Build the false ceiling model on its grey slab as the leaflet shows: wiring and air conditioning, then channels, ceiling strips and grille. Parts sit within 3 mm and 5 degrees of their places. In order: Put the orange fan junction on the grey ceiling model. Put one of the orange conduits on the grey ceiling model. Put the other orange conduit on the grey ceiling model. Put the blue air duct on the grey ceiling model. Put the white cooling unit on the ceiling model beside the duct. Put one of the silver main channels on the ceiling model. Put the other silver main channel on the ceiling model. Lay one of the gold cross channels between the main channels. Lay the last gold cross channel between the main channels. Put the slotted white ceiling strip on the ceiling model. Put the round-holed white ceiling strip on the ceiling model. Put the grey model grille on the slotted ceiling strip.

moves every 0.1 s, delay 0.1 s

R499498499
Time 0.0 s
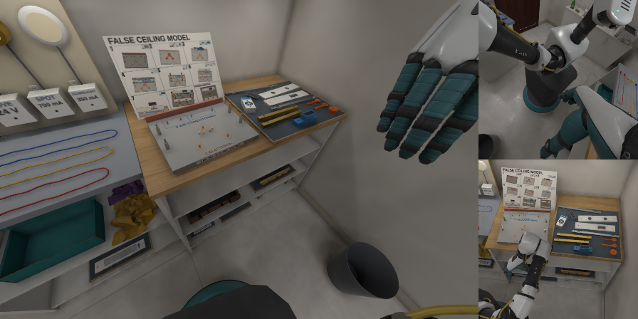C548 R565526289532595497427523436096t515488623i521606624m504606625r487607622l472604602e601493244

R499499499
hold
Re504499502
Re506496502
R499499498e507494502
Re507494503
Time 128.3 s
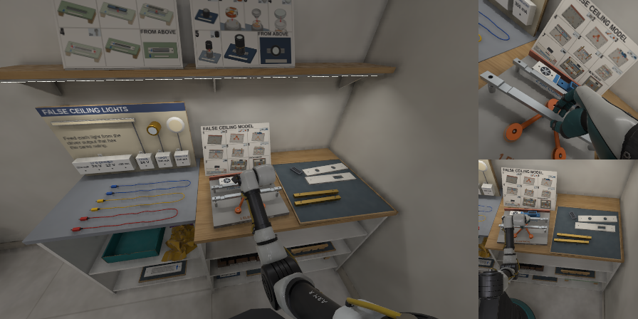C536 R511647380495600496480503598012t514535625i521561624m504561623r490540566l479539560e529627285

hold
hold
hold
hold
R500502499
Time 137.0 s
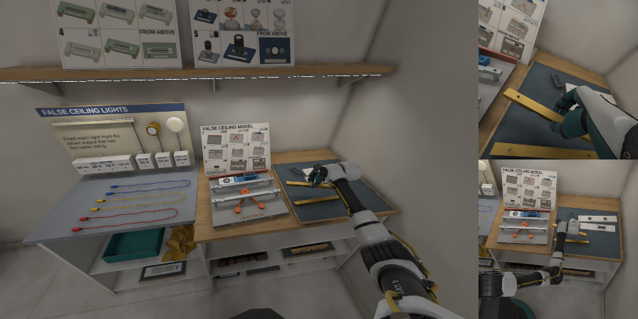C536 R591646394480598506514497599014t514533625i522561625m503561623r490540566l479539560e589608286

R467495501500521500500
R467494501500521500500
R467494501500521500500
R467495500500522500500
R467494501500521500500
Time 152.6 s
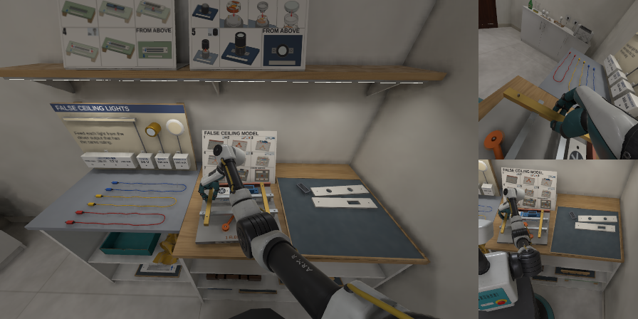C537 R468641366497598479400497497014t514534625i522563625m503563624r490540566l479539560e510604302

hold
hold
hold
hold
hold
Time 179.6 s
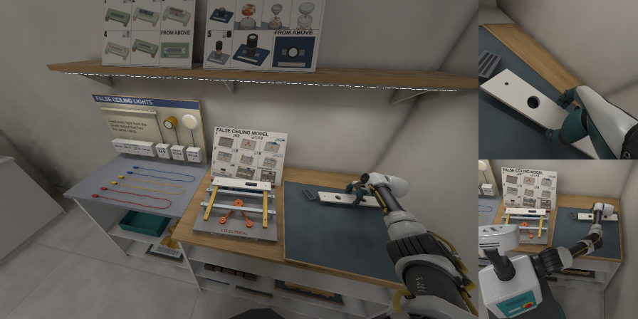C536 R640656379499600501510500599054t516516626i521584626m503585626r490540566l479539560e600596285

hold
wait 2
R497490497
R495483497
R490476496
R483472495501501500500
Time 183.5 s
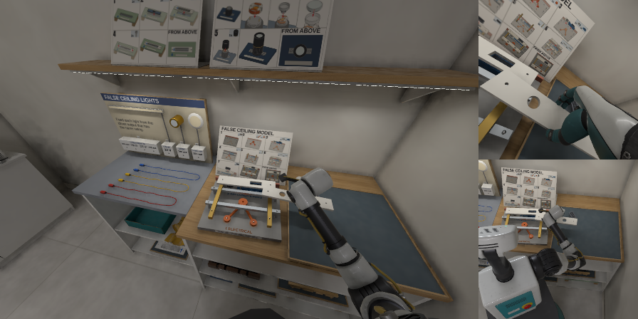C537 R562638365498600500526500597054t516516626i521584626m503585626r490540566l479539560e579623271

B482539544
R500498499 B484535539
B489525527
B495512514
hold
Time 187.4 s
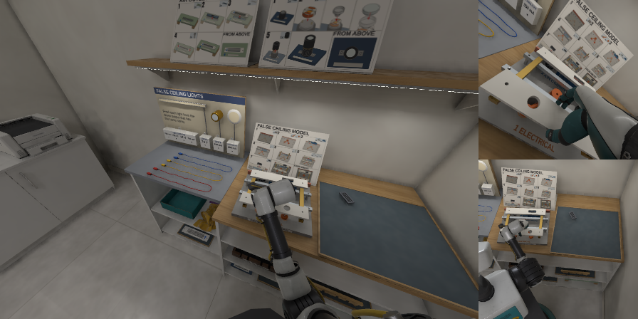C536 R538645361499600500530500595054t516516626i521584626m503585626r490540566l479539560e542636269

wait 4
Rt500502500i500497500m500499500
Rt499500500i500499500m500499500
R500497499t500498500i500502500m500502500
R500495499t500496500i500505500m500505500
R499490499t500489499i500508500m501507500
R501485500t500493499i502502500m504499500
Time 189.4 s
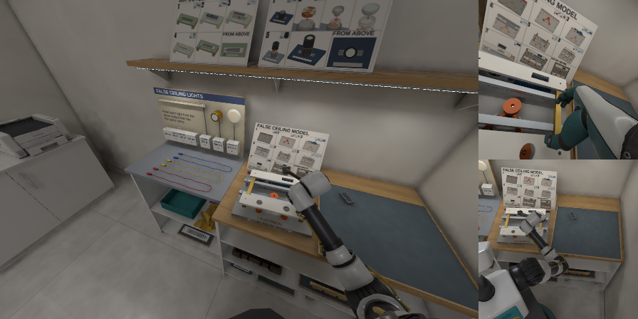C536 R568639368486598511560500580065t515507624i523587625m506587626r490540566l479539560e581624271

R510498501
R503498500501501500500
hold
hold
hold
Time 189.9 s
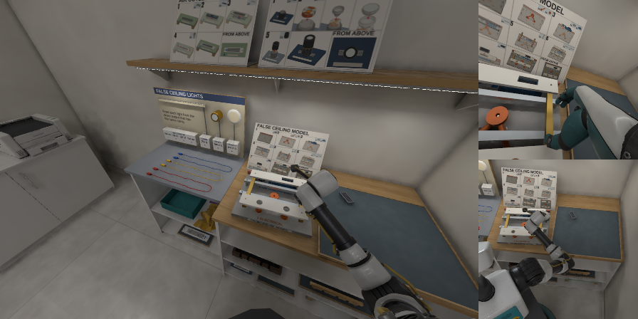C536 R574639370484598514565500576065t515507624i523587625m506587626r490540566l479539560e587620271

Rt500499500i500501500m500499500
Rt499495501i498506501m499488496
Rt500491501i495511501m499466479
Rt500488500i494515499m500460461
Rt500487498i494509498m501471459
Rt500490498i496507498
hold
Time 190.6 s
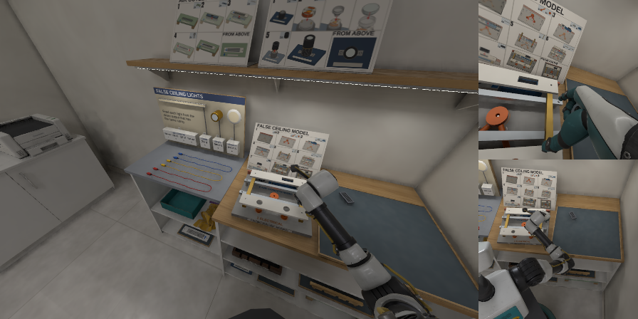C536 R574639370484598514565500576066t515492624i517602625m506544584r490540566l479539560e587620271

Rm500499494
Rm500501495
hold
R500499499t500508502i500492502
R507499501501503501500t500517502i500482502
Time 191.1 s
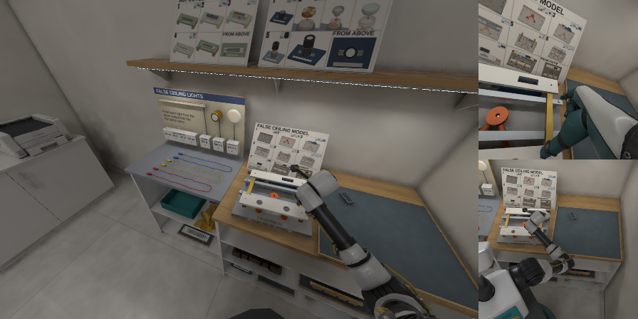C536 R574639370484598514565500576072t515488623i515605624m506544574r490540566l479539560e588620271

R516500503502506502500
R530501506503510503500t500511500i500489500
R540502507505513505500t500508499i500490499
R549502509506516505500t500509500i500490500
R553502510507517505500t500509500i500495500
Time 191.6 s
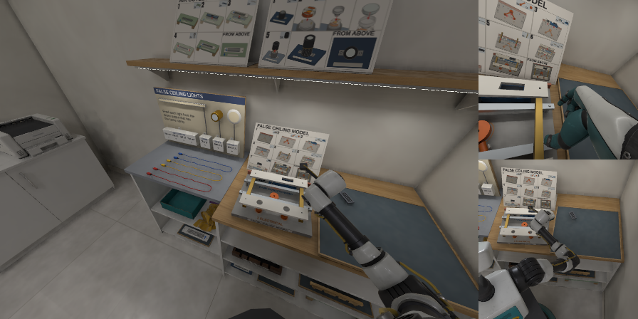C536 R587640373482596521575500566041t515508625i515583625m506544574r490540566l479539560e600610268

R555502511508518505500t500504500i500497500
R554502511508518505500t500502500
R554503511509518504500t500497500i500499500
R554503511509518503500t500503500i500495500m500500499r500500499l500500499
R554503511509518503500t500502500i500499500m500499500r499500500l499500500
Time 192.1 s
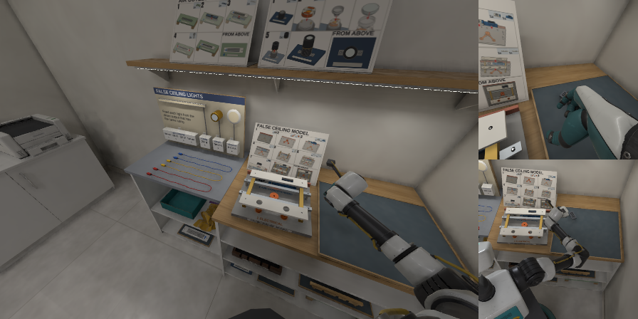C536 R612642379482591538590500543033t515514625i515578625m506544574r490540566l479539560e606601268

R553503511509518502500t500504500i500497500r500500499
R547508509508516501500t500501500i500502500m500500501r500500501
R539513508507514501500l501500500
R524517505505509500500
R509518502
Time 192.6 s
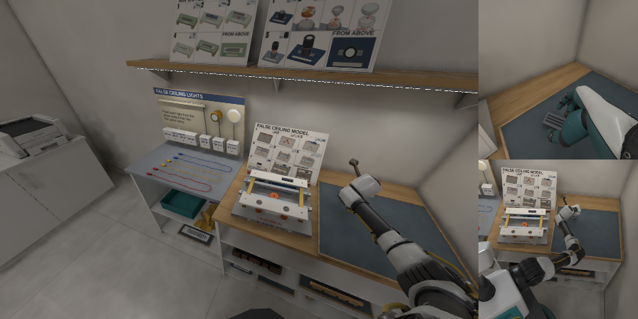C536 R639646385492583555599501514029t515516625i515577625m506544575r490540566l478539560e599606276

R500513499
hold
hold
hold
hold
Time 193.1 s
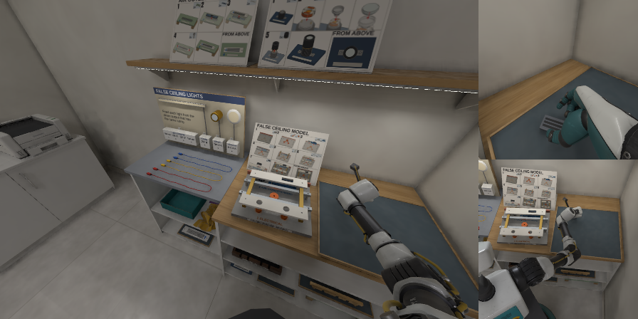C536 R640651385493583556599500512030t515516625i515578625m506544575r490540566l479539560e597608276

hold
hold
R498497499
hold
R499497499
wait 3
R499504499
R499511498
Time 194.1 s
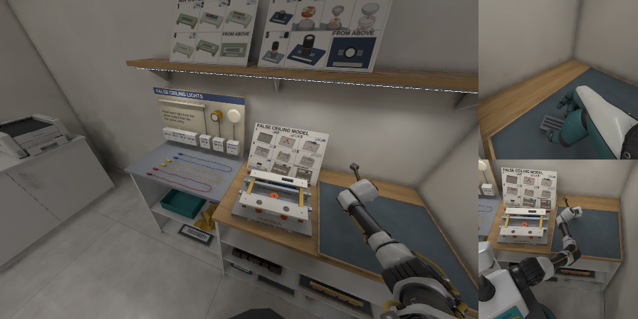C536 R640651385493583556599500512030t515516625i515578625m506544575r490540566l479539560e597608276

R499517498
R499518499
R499516499500501500500
R499512499
R499506499
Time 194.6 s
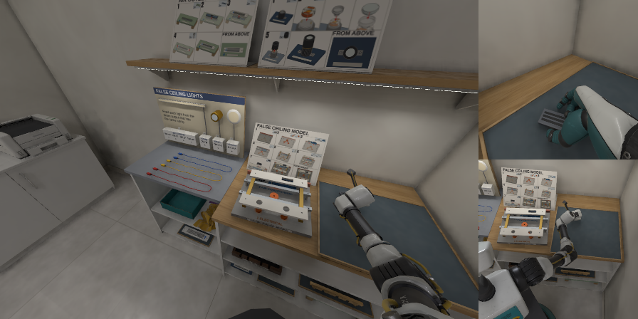C536 R640660385493583556599500512030t515516625i515578625m506544575r490540566l479539560e593611278

R499501499
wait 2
Rt500505500i500495500
hold
Rt500505500
Rt500505500i500495500
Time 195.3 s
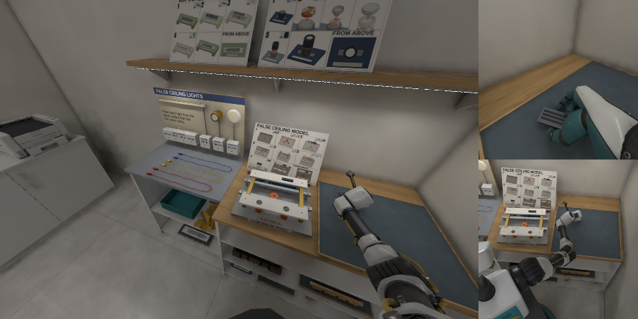C536 R640661385494583556599500512024t515520625i515574625m506544575r490540566l479539560e591612279

Rt500505500
Rt500505500i500495500
Rt500503499i500497499r500500499
Rt500508498i500492498m500500498r500500498l500500498
Rt500514496i501487497m500500497r500500497
Rt501515496i502486497m500500497r500500497l501500497
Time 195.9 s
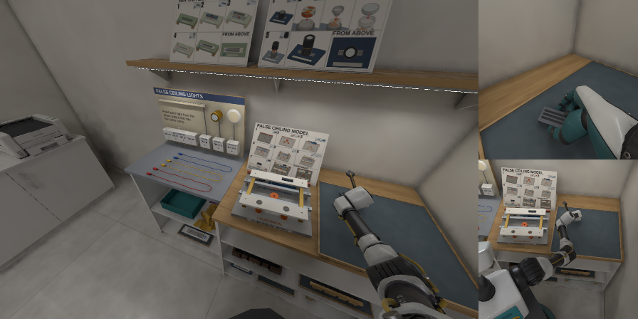C536 R640661385494583556599500512018t515524624i515570625m506544573r490540565l479539558e591612279

Ri502486497m500500497r500500497
Ri502485497m500500497r500500497l501501497
Rm500500497r500500497
Rm500500497r500500497l500500498
Rm500500497r500500497l500500498
R499497498
R499490498m500500497r500501498l500501498
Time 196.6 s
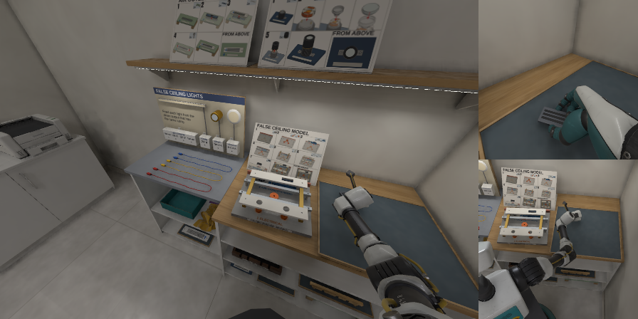C536 R640661385494583556599500512018t515524624i515570625m506544567r490540559l479540553e591612279

R498480499500499500500
R494467500500497500500
R488459502500495500500m500501498r500501499l500501499
R475462505500489500500
R463471507500484500500
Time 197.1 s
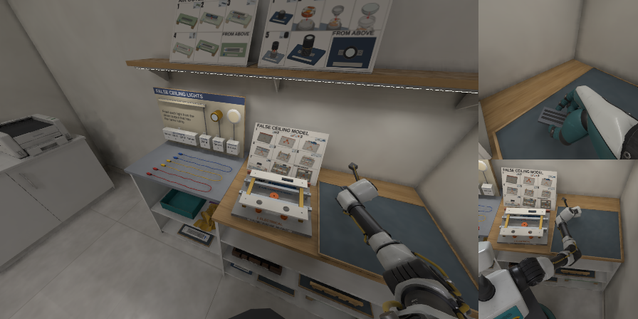C536 R637648386491583555599500516018t515524624i515570625m506544564r490541557l478541552e597608275

R456483509500481500500t502514497r499501499
R455489510500480499500
R454493511500480499500
R455494510501480500500
R454494510501480500500
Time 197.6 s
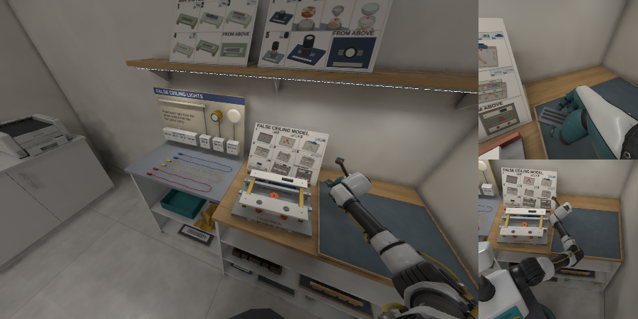C536 R615642391475583550588498547018t516524624i515570625m506545563r490542556l478542551e600606273

R454493510501480500500
R454494511500480500500
R455494511500480500500
R455494511501480500500
R454493511501480500500
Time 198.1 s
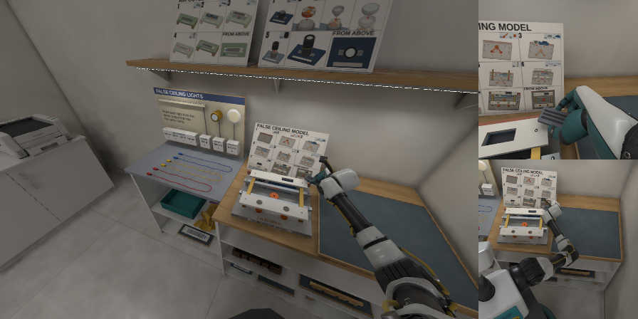C536 R590640397458583538565498576018t516524624i515570625m506545563r490542556l478542551e593611278

R454493510501480500500
R454494510501480500500
R457495509501482500500
R463496508500484500500
R475502505500489500500
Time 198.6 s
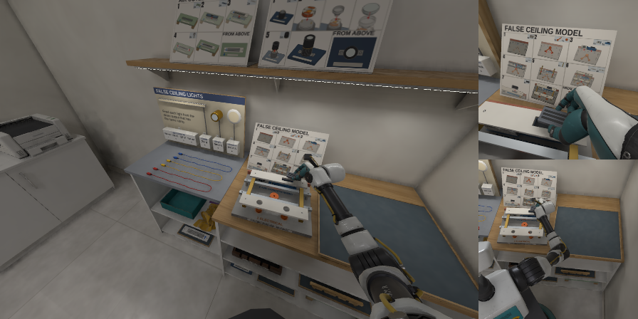C536 R570638401449582525540497592018t516524624i515570625m506545563r490542556l478542551e584614285

R488509502
R496509499500499500500
hold
hold
hold
hold
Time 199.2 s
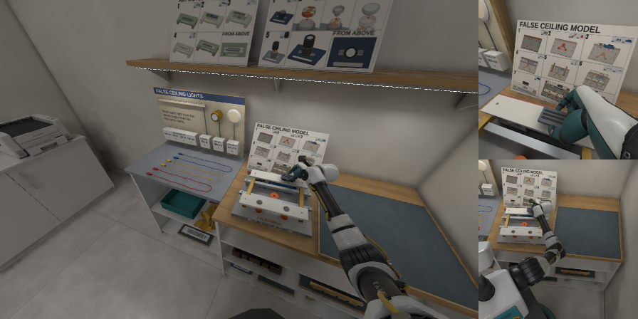C536 R565641402448583521533497594018t516524624i515570625m506545563r490542556l478542551e579615288

R500499500501499500500
R501502500501498499500
R501505499500498499500
R500507498
R499505498
hold
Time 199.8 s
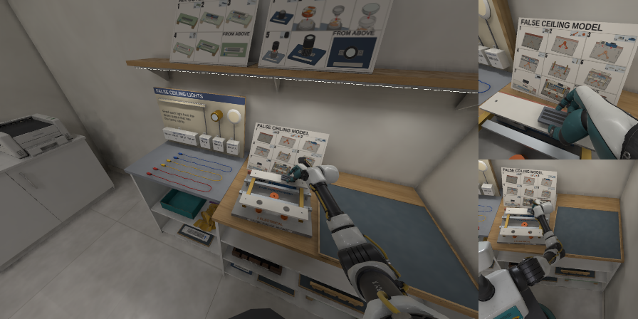C536 R566644402448583520531496595018t516524624i515570625m506545563r490542556l478542551e579615288

R499500499
hold
hold
R499499499t500510498i501489497r500501500
Rt500503499i500496499
R499498499t500499500i500501500r500499500
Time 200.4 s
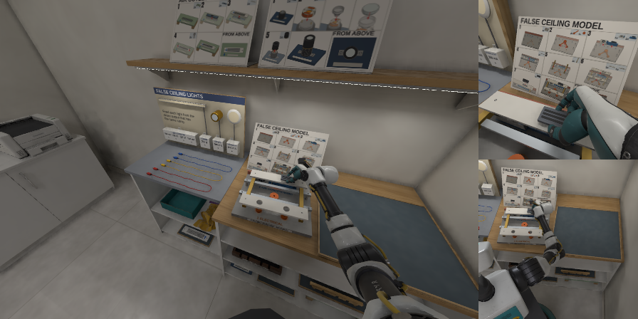C536 R566644403448583520531497595018t516524624i515570625m506545563r490542556l478542551e579615289

R499496499t500497500i500503500r500499500
R499489498t500495500i501505500
R499480498t499485500i500514500m500499505r500499502l500499501
R500467498t499487500i500511500m500498507r500499506l501498505
R499457498t499491500m500498508l500499504
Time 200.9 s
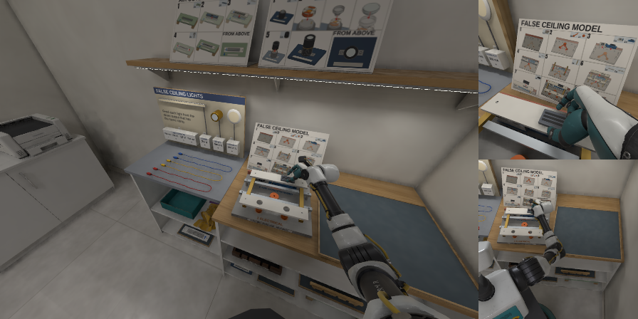C536 R566641402448583520531497595028t516518624i516577626m506545564r490541557l478541551e580614288

R499448492m500500506l500499503
R497448482m500501504r500500502l500500502
R496452470r500500502
R494460460r500500502l501500502
R494470460m500500501r500500502
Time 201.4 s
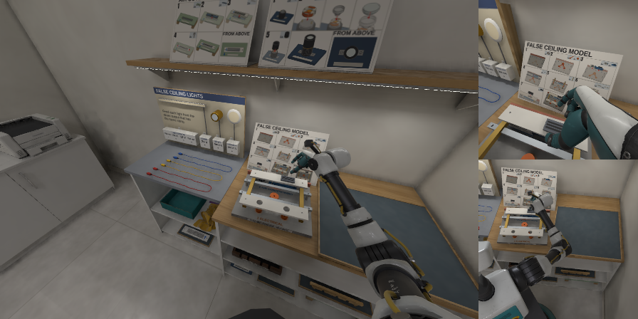C536 R565619396448583521531496595040t515509624i515585625m506544573r490540563l478540557e590607286

R494478464r500500502l500500502
R494487471
R494500482
R496507491
R498506497l501499501
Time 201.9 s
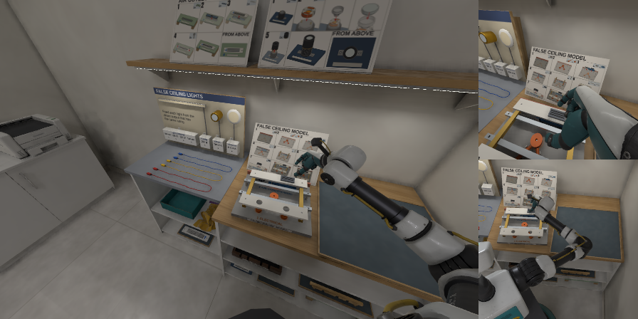C536 R562611381448583520531496595040t515509624i515585625m506544574r490540566l478540559e611588273

hold
hold
hold
hold
hold
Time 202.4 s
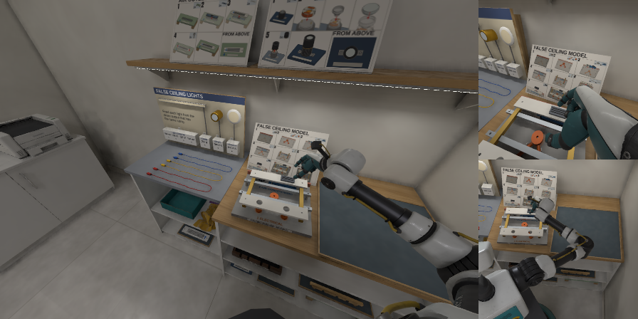C536 R562612380448583520531496595040t515509624i515585625m506544574r490540566l479539560e612587273

hold
hold
hold
hold
hold
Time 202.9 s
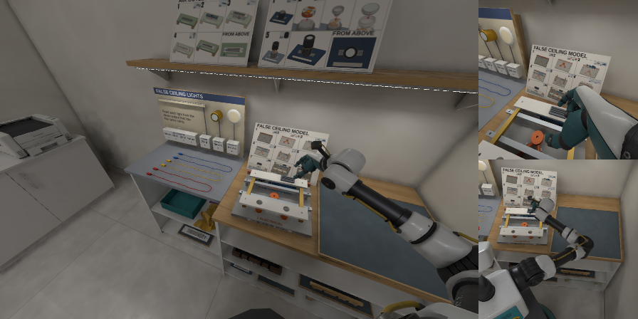C536 R562612380448583520531496595040t515509624i515585625m506544574r490540566l479539560e612587273

done
